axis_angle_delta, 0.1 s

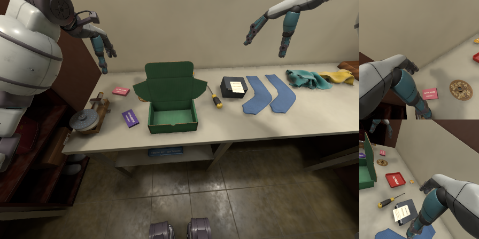R 717 -388 291, -1 0 -100, 82 58 0, 119, tips 21 -14 152, 30 130 154, 6 130 154. L 797 274 217, 0 0 -100, -100 0 0, 119, tips 22 14 152, 30 -130 154, 6 -130 154. Base. Camera 229 -6 506, 58 -5 -81, -9 -100 0

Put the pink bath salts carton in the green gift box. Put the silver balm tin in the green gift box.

right position: 0.4 0.4 -0.3; rotation: -0.04 -0.02 1.00 0.5; thumb: 0.0 0.0 0.0; index: 0.0 0.0 0.0; middle: 0.0 0.0 0.0
left position: 0.1 0.0 -0.1; rotation: 0.00 0.00 -1.00 1.0
base: 0.0 0.0 0.0
